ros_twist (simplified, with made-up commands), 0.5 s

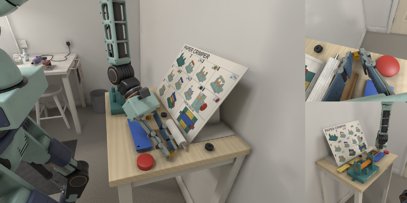R 477 -161 41, 39 -66 -64, -86 -50 0, 21. Base. Camera 329 -490 399, 25 84 -49, 96 -27 2

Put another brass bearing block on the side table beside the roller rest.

twist: {linear: {x: -0.001, y: -0.003, z: -0.020}, angular: {x: -0.01, y: 0.00, z: -0.02}}
gripper: {position: 0.016}
cmd_vel: {linear: {x: 0.000, y: 0.000}, angular: {z: 0.000}}
